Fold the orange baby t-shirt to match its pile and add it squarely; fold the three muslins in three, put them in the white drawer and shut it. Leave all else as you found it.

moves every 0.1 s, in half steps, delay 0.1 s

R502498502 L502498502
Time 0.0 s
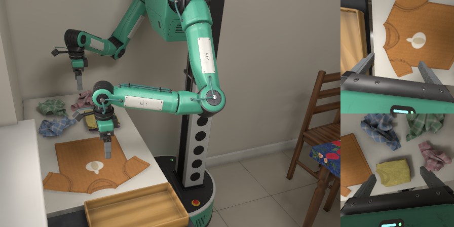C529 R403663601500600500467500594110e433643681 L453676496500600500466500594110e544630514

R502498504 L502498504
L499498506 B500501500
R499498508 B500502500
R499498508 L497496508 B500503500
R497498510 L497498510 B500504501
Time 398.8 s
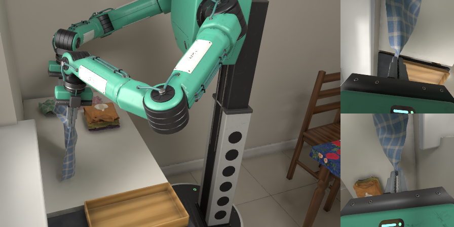C529 R404646536484599493409483462006e428600631 L427645483484598494591518538002e507593426

R526530517 L529532507
R526530517502500502500 L531532508
R530536518 L535534512
R536538516500500500500 L539536515
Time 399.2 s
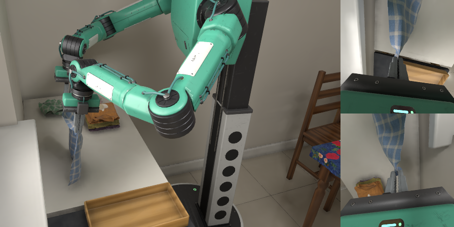C529 R410653539484598494409482461006e429603634 L433652484484598493591518538002e510595425

R540540517 L541540515
R542540517 L542540517
R540540517 L542538517
R540538517 L540538517
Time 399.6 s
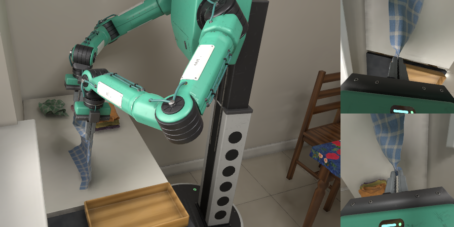C529 R418661542484598493409482461006e433609638 L441661487484598493591518538002e515598425

R540540517 L540538517
R540540517 L540540517
R540538517e513518514 L540538517e512512501
R542540517e513518512 L540538517
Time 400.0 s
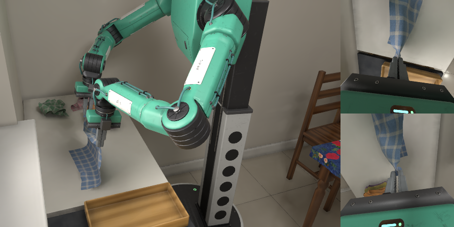C529 R426670545484598494409483462006e436614641 L449670490484598493591518538002e519602425

R538540517 L541538515
R541540515 L543540515
R541536515 L542538517
R542536517 L542534517
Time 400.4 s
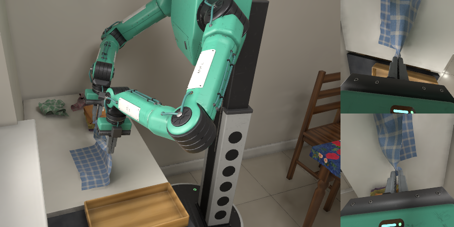C529 R434679548484598494409482461006e439618643 L458679493484598493591518538002e523605425

R540536517 L542534517
R540536517 L541534515
R540536517 L541536515
R542536517 L542536517
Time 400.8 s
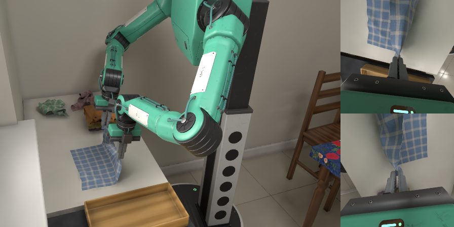C529 R443687551484598494409483461006e444623646 L466686496484598493591518538002e527609426

R540534517 L540534517
R540534517 L540532517
R538528517 L541528515
R539522515 L539522515
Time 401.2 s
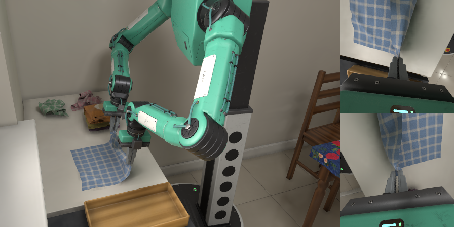C529 R451694554484598494409483461006e448627648 L475694499484598493591518538002e531612428

R539518515498500500500 L539518515
R537518514 L537516514
R523510511 L523510511
hold
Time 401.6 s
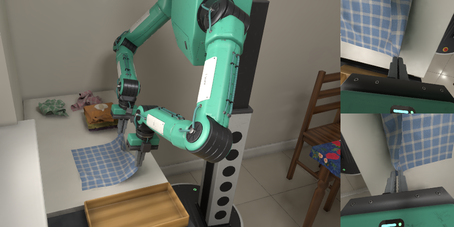C529 R458699557484598493409482462006e452630650 L482698502484598493591518538002e534615429

hold
R500500500
hold
hold
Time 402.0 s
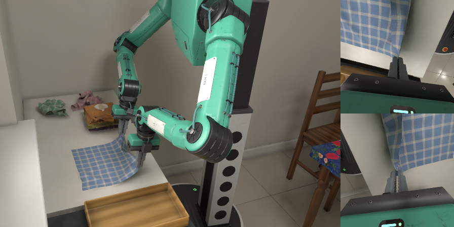C529 R459699557484598493409482462006e452630651 L482698502484598493591518538002e535615429

L502498500
hold
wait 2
R490500497502500496500 L490500497501500494500
R479500493505500491500 L479500491503500490500
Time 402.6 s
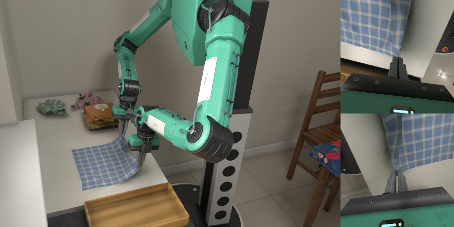C529 R459699557484599493409483461006e452631650 L482698501484599493591517538002e535615429

R471500491505500489500 L473500491505500489500
R471500491505500489500 L473502491505500489500e472488499
R473500491505500489500 L475500491505500489500
R475502491503500488500 L475500491505500489500
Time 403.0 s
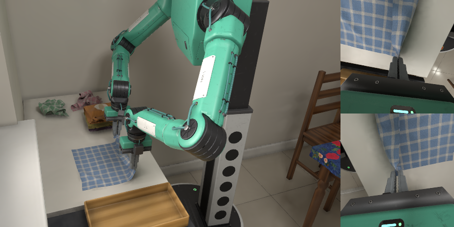C529 R452699555492600497408492461006e450629647 L476699499493600497592508539002e530614429

R475506491504502486500 L477506491506500487500
R475510491506502487500 L477510493506500487500
R475512493508500487500 L479512493506500487500
R477512493506500487500 L479512493506500485500
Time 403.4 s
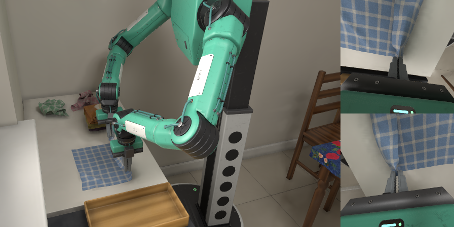C529 R447701552502600501408503462006e448628643 L471701497502600501592497539002e526613429

R479512493506500487500 L481512494506500485500
R479512493506500487500 L481512494506500487500
R481512494505500489500 L482514496505500489500
R484514496503500490500 L486516496503500490500
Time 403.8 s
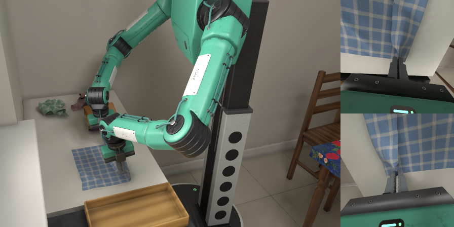C529 R442704551513599505409514462006e447627637 L466704495513599505591486539002e521613431

R488516497503500490500 L488516497503500492500
R488518497503500492500 L488516497503500492500
R486516496505500493500 L488516497503500490500
R488514497503500492500 L490514497503500492500
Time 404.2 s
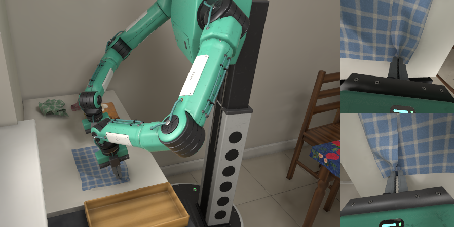C529 R439708549519598508410521462006e447627633 L463708494519598508590479538002e518615434

R492508499 L494508499502500496500
L500502502500500498500
R504498502500500500500 L502498502
hold
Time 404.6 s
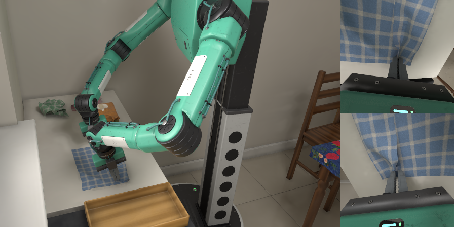C529 R437710549522597509410524463006e447628630 L462709494523597509589475538002e516616436

hold
hold
R500500500 L500500500
R498500500
Re493494493
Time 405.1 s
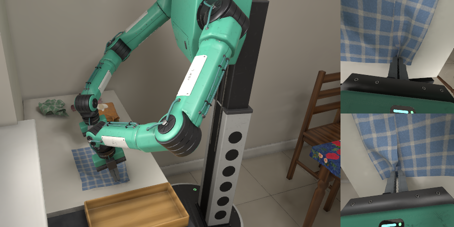C529 R437710549522597509410524463006e447628629 L462709494523597509589476538002e516616436

L502500502
hold
hold
R501498506 L504500500
R501498508500498500500 L504500498
